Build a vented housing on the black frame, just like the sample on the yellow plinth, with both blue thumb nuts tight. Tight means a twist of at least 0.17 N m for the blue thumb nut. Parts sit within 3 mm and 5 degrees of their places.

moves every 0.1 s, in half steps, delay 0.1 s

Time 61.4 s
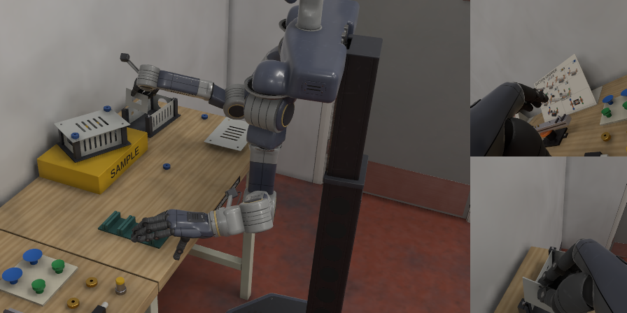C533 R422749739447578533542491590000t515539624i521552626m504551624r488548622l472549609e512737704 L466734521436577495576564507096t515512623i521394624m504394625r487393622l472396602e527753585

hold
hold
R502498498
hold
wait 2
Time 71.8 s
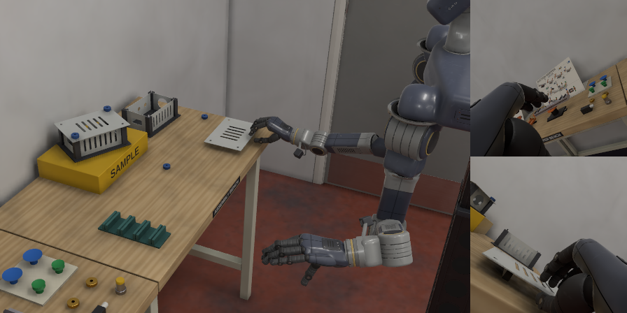C533 R529780723424557531447418522014t515532625i521561626m504561625r488562622l472564609e643753663 L538734504436577504577564496096t515512623i521394624m504394625r487393622l472396602e608753559

R492504504
R480510510500500498500
R474508512
R476500512
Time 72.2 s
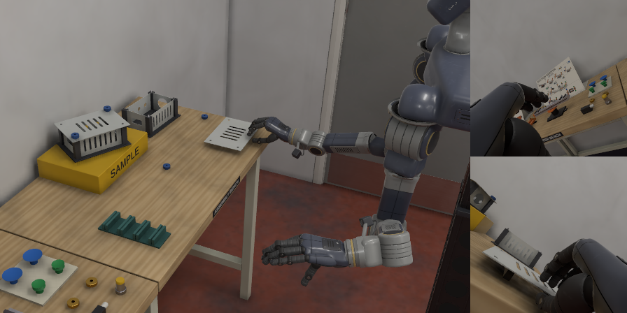C533 R526782724425558531447418522014t515532625i521561626m504561625r488562622l472564609e641752665 L538734504436577504577564496096t515512623i521394624m504394625r487393622l472396602e608753559

R486498504
hold
R502498500
Rt500505500i500495500m500496500r500496500l500496500
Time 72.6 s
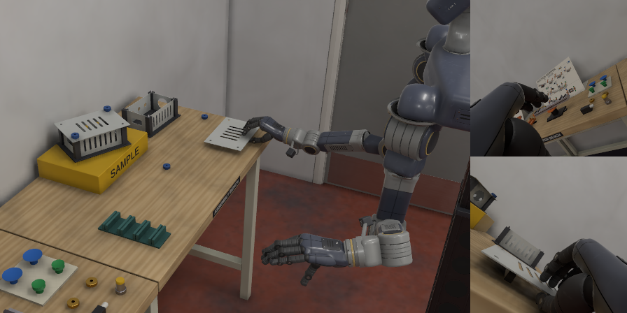C533 R523782726425558531446419522014t515532625i521561626m504561625r488562622l472564609e638751667 L538734504436577504577564496096t515512623i521394624m504394625r487393622l472396602e608753559

Ri500494500m500495500r500495500l500495500
Rt500506500i500494500m500495500r500495500
Rt500500499i500494500m500494500r500495500l500495500
Ri500497500m500495500r500495500l500495500
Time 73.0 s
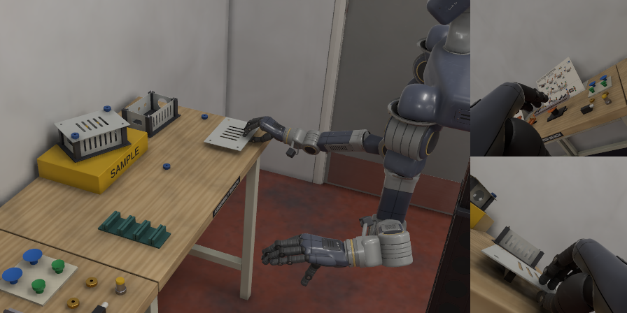C533 R523782726425558531446419522006t515535625i521556626m504557626r488558622l472560609e638751667 L538734504436577503577564496096t515512623i521394624m504394625r487393622l472396602e608753559

Rt500502499i500497499m500499499r500494500l500494500
Rt501510498i500496498m500500499r500494500l501494500
Rt502516496i500494497m500499498
Rt502518494i499492497m500497498r500498499
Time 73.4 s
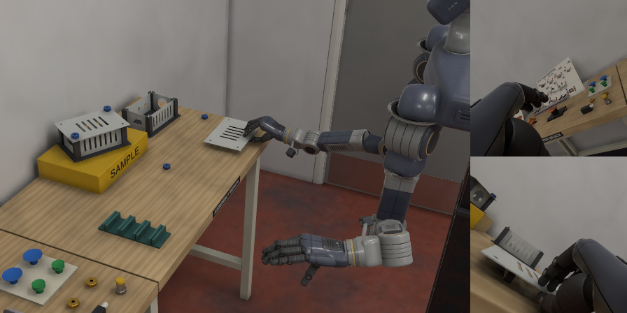C533 R523782726425558531446419522005t515534625i521554626m504555625r488552622l472553609e638751667 L538734504436577504577564496096t515512623i521394624m504394625r487393622l472396602e608753559

Rr501496498l500499500
Rt502516495r501495498
Rr501495498
Rt501515495
Rm501496499
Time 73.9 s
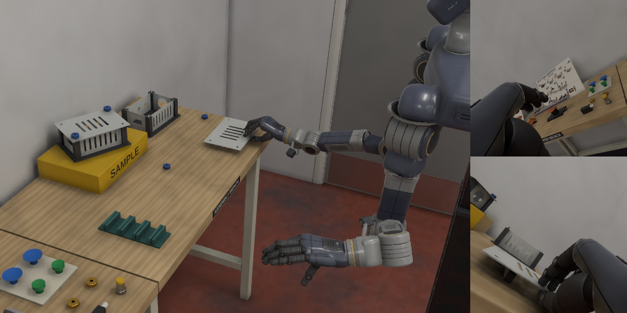C533 R523782726425558532447418522003t515536624i521553626m504555625r488552623l473551609e638751667 L538734504436577504577564496096t515512623i521394624m504394625r487393622l472396602e608753559

hold
hold
R502502502
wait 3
R494474504
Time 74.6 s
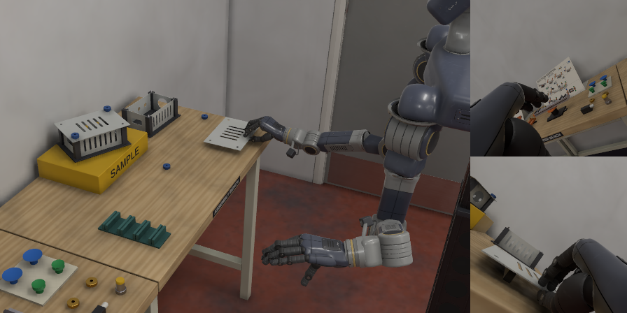C533 R523782726424557532447418521003t515536624i521553626m505555625r488552623l473551609e638751667 L538734504436577504577564496096t515512623i521394624m504394625r487393622l472396602e608753559

R486446506498500498500
R476436510496498492500r501495497
R468440512494498488500t501511497r501495497
R470450514494500488500t501511496
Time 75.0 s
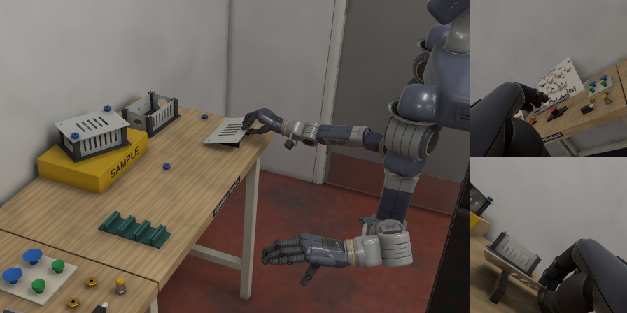C533 R520773727426560530444420522000t515539624i521552625m505553624r488551622l473551609e638751669 L538734504436577504577564496096t515512623i521394624m504394625r487393622l472396602e608753559

R474462510494500488500i500495498r500496498
R474464510494500488500t501511496
R470464512494500488500
R466468515494500484500
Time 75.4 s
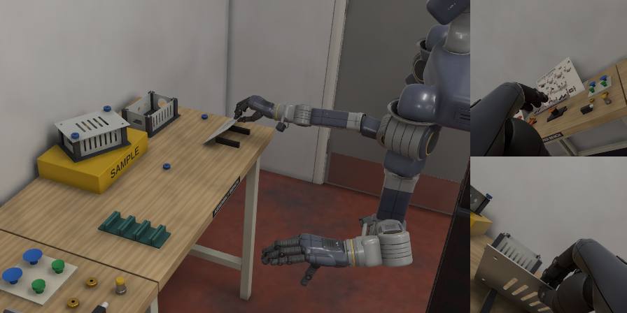C533 R513765730432568527437427525000t515540624i521552625m505552624r488550621l473551609e637746684 L538734504436577504577564496096t515512623i521394624m504394625r487393622l472396602e608753559

R462468517492500482500r501496498
R468456514494500484500
R478442508496500488500
R498430498498500494500i499493497r500498499
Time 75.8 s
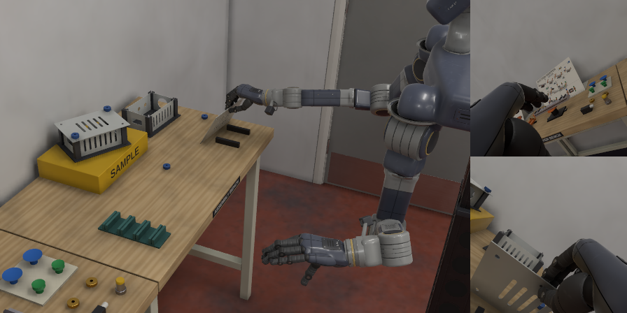C533 R505757734441577524429436529000t515540624i521553625m505552624r488549621l473551609e632729707 L538734504436577503577564496096t515512623i521394624m504394625r487393622l472396602e608753559

R514424492
R522422490500500500500t500510497
R520422490i500492497e515442538
R518422492
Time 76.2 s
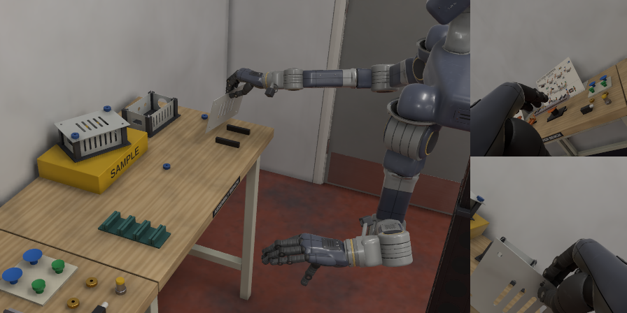C533 R507742733443579523427439530000t515540624i520554625m505552624r488549621l473551609e634716717 L538734504436577504576564496096t515512623i521394624m504394625r487393622l472396602e608753559

R516430492
R512458494
hold
hold
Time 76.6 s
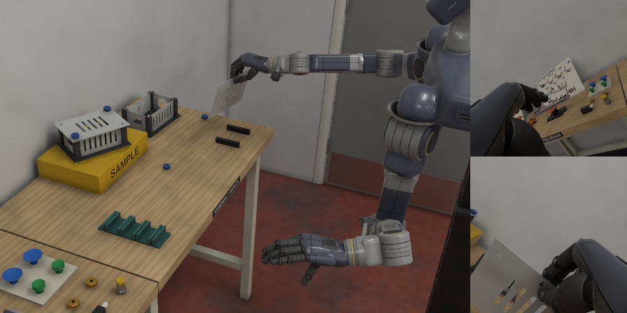C533 R510729732444579523427439530000t516540624i521554626m505552624r487549621l473551609e636706723 L538734504436577503577564496096t515512623i521394624m504394625r487393622l472396602e608753559

hold
hold
hold
R502494496
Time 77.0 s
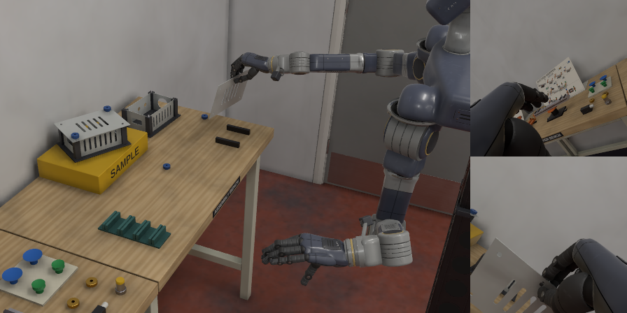C533 R509729732444579523427439530000t516540624i521554626m505552624r487549621l473551609e636706723 L538734504436577503577564496096t515512623i521394624m504394625r487393622l472396602e608753559

hold
hold
hold
R504496498 B503500500
